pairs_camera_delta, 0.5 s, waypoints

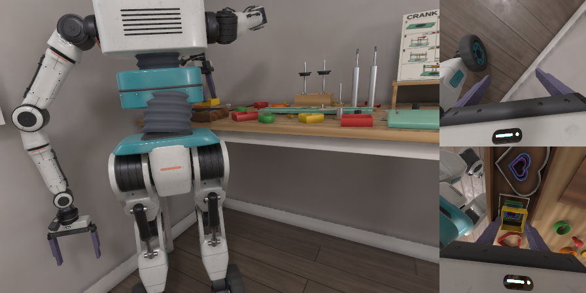R -46 -217 1106, 27 95 13, 55 -26 79, 65. L -550 436 954, 7 96 26, -98 12 -17, 128. Base. Camera 988, -7 -96 -26

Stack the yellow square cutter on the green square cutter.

R: position x=-4 y=+10 z=+1 rotation rx=+0.0 ry=-0.1 rz=+0.8 grip=-5 | L: position x=+0 y=+0 z=+0 | base forward=+0 left=+0 turn_left=+0.0
